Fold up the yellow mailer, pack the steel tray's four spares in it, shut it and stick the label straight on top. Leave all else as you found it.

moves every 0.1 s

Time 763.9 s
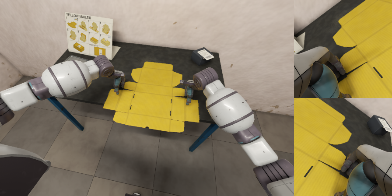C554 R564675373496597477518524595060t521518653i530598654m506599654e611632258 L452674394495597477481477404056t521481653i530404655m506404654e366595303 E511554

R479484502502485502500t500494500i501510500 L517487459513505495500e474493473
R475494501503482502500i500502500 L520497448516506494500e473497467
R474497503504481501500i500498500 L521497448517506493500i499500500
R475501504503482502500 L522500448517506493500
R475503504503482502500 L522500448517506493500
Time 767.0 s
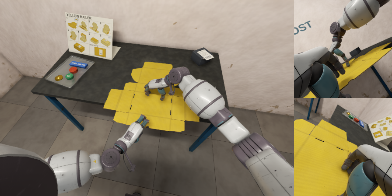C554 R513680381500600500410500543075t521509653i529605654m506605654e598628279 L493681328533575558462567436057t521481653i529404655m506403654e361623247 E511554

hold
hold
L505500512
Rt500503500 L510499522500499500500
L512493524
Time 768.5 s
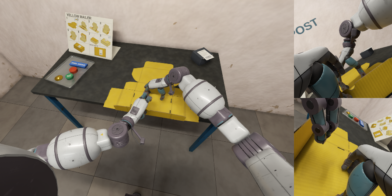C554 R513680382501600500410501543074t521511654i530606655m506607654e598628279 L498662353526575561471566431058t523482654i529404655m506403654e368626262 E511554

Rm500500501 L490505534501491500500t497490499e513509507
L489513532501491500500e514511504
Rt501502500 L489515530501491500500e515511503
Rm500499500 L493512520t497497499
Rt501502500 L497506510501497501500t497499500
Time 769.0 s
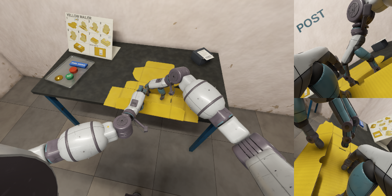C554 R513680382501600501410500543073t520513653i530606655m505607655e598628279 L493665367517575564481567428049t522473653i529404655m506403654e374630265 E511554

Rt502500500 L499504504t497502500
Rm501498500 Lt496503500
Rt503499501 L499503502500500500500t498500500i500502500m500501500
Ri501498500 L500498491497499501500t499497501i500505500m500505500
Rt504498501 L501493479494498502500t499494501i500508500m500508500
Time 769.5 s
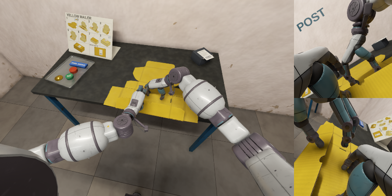C554 R513680382501600501410500543072t520512653i530605655m506605655e597628279 L492665366516576563482565426047t522472652i529406655m506405654e374630265 E511554

L504492471491497503500t500492501i500510500m500510500
L507494469490497503500t500496500i500511500m500511500e504504499
Rt504498500 L511499470488497503500t501501500i501500500m500499500e509507500
R502507498 L514504472486496503500t501498499i500500499m500498500e516512501
R505492499i501500500 L521506475486497503500t501493498i500502499m500500499e525517503
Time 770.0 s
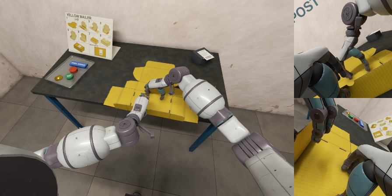C554 R513680382501600500410500543072t520512653i530605655m506605654e598627279 L495663351510586550484551415033t521468653i530415655m506414654e377633263 E511554

R508474501499502501500t504497500 L529505478487498502500t500492498i500505499e533520506
R512458505499504501500t500499500i500501500m500501500 L536502485490499502500t500493499i500505500m500504500e540521510
R516456507497506501500t498500500i499501500 L540501490491499502500t499503502i500499501m500501501e546521512
R523469507493508502500t497501500 L542504492491500502500t500503502i500501501m500503501e548520512
R530477509490511504500 L540505495492500502500i500502500m500504500e546517511
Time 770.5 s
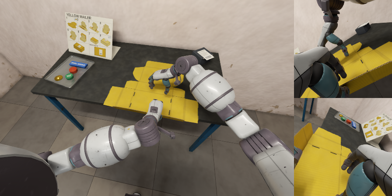C554 R519664383499600497413501548075t523510654i530605655m506605654e603622281 L512665342505595532485532407025t521462653i530418654m506416654e398644268 E511554

R536484510487513504500 L532512500493500501500t501492498i500506499m500503499e535512508
R536489510487514504500 L522520503493500501500t502479494i500513497m500506498e524507505
R535490510487514504500 L513525506494500501500t499500500i500499500m500499500e514504504
R534489510487513504500 L508525507495500500500t499508502i500496501m500500501
R535490510487513503500 L503517504
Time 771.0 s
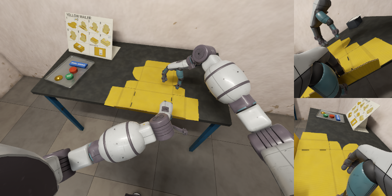C554 R538655388487596475428509569074t521511653i530605655m506606654e608617283 L525675342503598520485520403016t521458652i530423654m506420654e411648271 E511554

R535490509488513503500 L501506501t500506501
R536490509488513504500
R535491508488513504500
R535490509488513503500
R533491509488512503500
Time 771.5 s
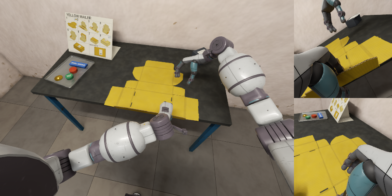C554 R557648392473587459445521581074t521511653i530605655m506606654e612611286 L526677343503598519485519403023t521464653i530421654m506420654e411648271 E511554

R521495505492508502500
hold
hold
R499500500
hold
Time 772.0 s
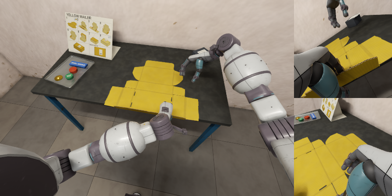C554 R562646393468584455451526583074t521511653i530605655m506606654e613609287 L526677343503598519485519403023t521464653i530421654m506420654e411648271 E511554

hold
R500502500
R500502500 L500502498
hold
hold
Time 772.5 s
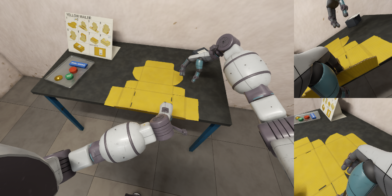C554 R562647393469584455451526583074t521511653i530605655m506606654e613609287 L526677342503598519485519403023t521464653i530421654m506420654e411648270 E511554

hold
R513501500496506503500t500502500i500498500m500497500e507497497 L499501504499501500500t500497500i500502500m500503500
R525501500493512505500t500506500i500494500m500494500 L499502507499502501500t500495500i500504500m500505500
R532500501491514506500t500509500i500491500m500491500 L498502509499502501500t500495500m500505500
R529501501491514506500t500511500i500489500m500489500 L499502508499502500500t500495500i500504500m500505500
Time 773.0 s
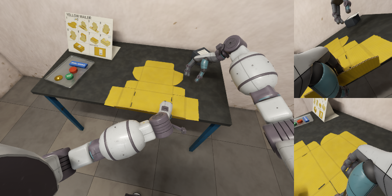C554 R569646394458578453460530587064t521515654i530600655m506600655e616608285 L525678344503598518483518403015t521460653i530424654m506424655e410647272 E511554

R529500501492514506500t500502500i500498500m500499500 Lt500496500i500504500m500505500
R529500500492514506500t501513498i500491499m500496499 Lt500496500i500504500m500505500
R529500500491514506500t500499500i500498500m500498500 L499500500t500496500i500505500m500505500
R528501500491514505500t500502500i500497500m500496500 Lt500496500i500505500m500505500
R529501500492514505500t500505500i500496500 Lt500501500i500505500m500505500
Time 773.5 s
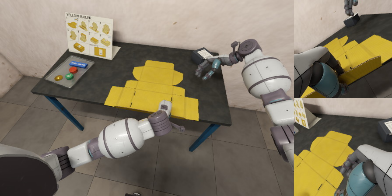C554 R584646394438565456479541589049t522523653i530592655m506593654e620607282 L525678346503598517482518403003t522455653i530430655m506432655e410647273 E511554

R529501499492514506500t501519497i500488498m500495499 L500499500i500505500m500504500
R529501499491514506500t500501500i500499500m500499500 L500489500498500499500t500493498i500503499m500502499
R526501499491513506500t499494500i500505500 L499479500496500497500t502478493i500510496m500505497
R520501500492511504500t499489501i500508501 L499476500495500496500t504467487i499516492m500508495e497496508
R513504499493510503500 L498481499496500496500t504466485i499520490m501511494e497496507
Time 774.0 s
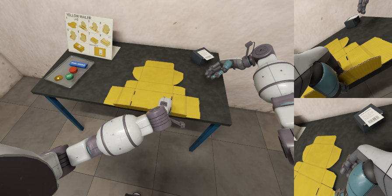C554 R597645394422551464496553584045t521526653i530591654m506591654e623607279 L525671346507599513482514403000t522452653i530434654m506433655e409646275 E511554

R509504499494509503500 L498484499496500497500i499521490m501512494
R508504499494508503500 L498484499496500497500
R504505499494507503500 L499482499496499497500
R499508499493507503500 L498483498495499497500m501512494
R496509498493507503500 L498483498495500496500
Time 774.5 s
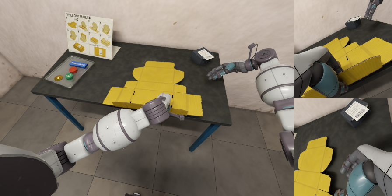C554 R600648394415543470505563577047t521524653i530592655m506591654e624608277 L524662344513599506484508402000t521451653i529434654m506433654e409645277 E511554

R496508498493507503500 L498482499496500496500
R495509498492507503500 L498483498496499496500
R493510499492508503500 L498483498495499496500e499497505
R492511499492508502500 L498483498495500496500
R492510498493507502500 L498484499496500497500
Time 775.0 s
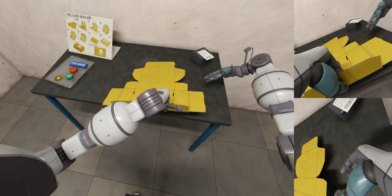C554 R596652394409534477511574567047t521524653i530592655m506591654e623611275 L523653344520598498485502401000t521451653i530434654m506433654e408644279 E511554

R495506498495504502500 L499491498497500498500
hold
hold
R500501500
R497502500499500500500
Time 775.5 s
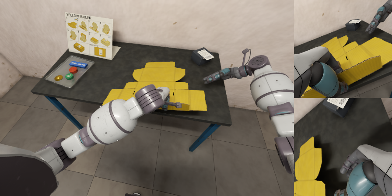C554 R595654393408532479512577563047t521524653i530592655m506591654e622612274 L523650343522598496485499401000t521451653i530434654m506433654e409644279 E511554

R483507497493499500500
R468513494487498501500e491500510
R460517493484497501500
R460516493485497501500
R462513496489497501500
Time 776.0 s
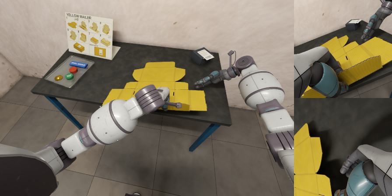C554 R580660390408525470509588546047t521524653i530592655m506591654e617613279 L523651343522598496485499401000t521451653i530434654m506433654e409644279 E511554

R463511499493498500500
R465508503
R465507505499500500500
R466506506
R466506506
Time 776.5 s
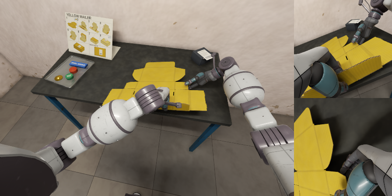C554 R561664391408522467508591540047t521524653i530592655m506591654e608617283 L523651343522598496485499401000t521451653i530434654m506433654e409644279 E511554

R466506506
R466507506
R466506505
R469506505
R480503504
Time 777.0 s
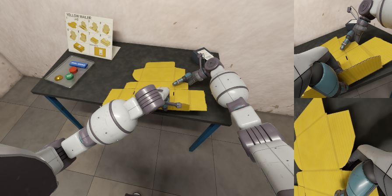C554 R544668394408523467508591540047t521524653i530592655m506591654e599620286 L523651343522598496485499401000t521451653i530434654m506433654e409644279 E511554

hold
hold
hold
L500500500
hold
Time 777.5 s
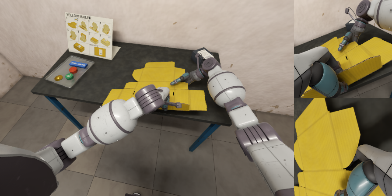C554 R542668395408523467508591540047t521524653i530592655m506591654e598620287 L523651343522598496485499401000t521451653i530434654m506433654e409644279 E511554

R499499500
hold
R500499499
hold
hold
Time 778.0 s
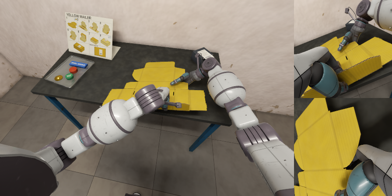C554 R542667394408523467508591540047t521524653i530592655m506591654e598620286 L523651343522598496485499401000t521451653i530434654m506433654e409644279 E511554

hold
R500500501t500504500i500497500m499497500
R500500502t500505500i500495500m499495500
R500499502m500495500 Li499520490m501513493
R499499502t500504500i500495500m500495500
R499499502i500495500m500495500
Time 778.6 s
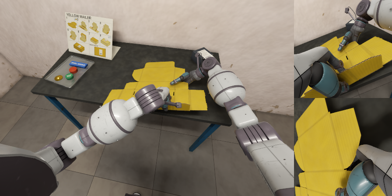C554 R542667395408523467508591540037t521529653i530587655m506586654e598620287 L523651343522598496485499401000t524452653i537436654m507434654e409644279 E511554

R499500502t500503500i500495500m500495500
R500500502t500503500i500495500m500495500
R500500502t500503500i500495500m500495500
R500499502t500503500i500495500m500495500
R499500503t500503500i500495500m500495500 L500501500
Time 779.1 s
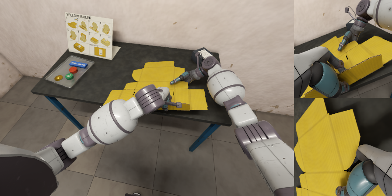C554 R542667396408523467508591540024t522533653i530578655m506577654e598619288 L523651343522598496485499401000t525452653i539436653m507435654e409644279 E511554

R497501508t500504500i500495500m500495500 L500506499501501501500
R495502512t500504500i500495500m500495500 L501512499503501502500t502466485i490520490m500511494
R495500511t500504500i500495500m500495500 L501517499504501503500
R497498506t500504500i500495500m500495500 L500519499504501504500
R498497502t500504500i500500499m500495500 L501519499504501504500
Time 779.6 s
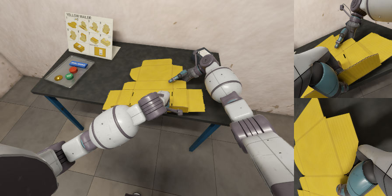C554 R540667401408523467508591540011t522539653i530572655m506570655e594617293 L523658343517599502485504401000t522452653i531435654m507435654e408645277 E511554

R498497499501500499500t500504500m500495500 L501518499504501504500
R497497496508500498500t499504500i500501500m500495500e511507487 L501517499504501503500t506466484i498520490e497500497
R497499494515500498500t499504500i501500500e517516474 L500516499504500503500e497500498
R498499492519501498500t500504500i501500500e518520468 L500515499504500503500
R499499491520501498500t500504500 L501513499503501503500
